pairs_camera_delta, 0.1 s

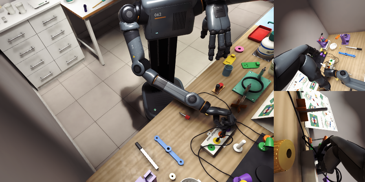R 447 182 878, 39 92 -4, 83 -36 -43, 0, tips 12 37 107, 25 55 110, 6 45 63, -14 43 56. L 257 -163 646, 12 59 80, -11 -79 60, 96, tips 17 13 122, 29 -106 123, 6 -107 125, -18 -107 121. Base. Camera 911, -12 -59 -80

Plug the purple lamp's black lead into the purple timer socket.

R: position x=-3 y=+10 z=+10 rotation rx=+0.3 ry=-0.3 rz=+0.6 grip=+1 thumb thumb_x=+9 thumb_y=+22 thumb_z=-14 index index_x=-2 index_y=-24 index_z=-19 middle middle_x=+0 middle_y=+0 middle_z=+0 ring ring_x=+0 ring_y=-1 ring_z=+0 | L: position x=+0 y=+2 z=-1 rotation rx=+0.1 ry=+0.0 rz=+0.0 | base forward=+0 left=+0 turn_left=+0.0
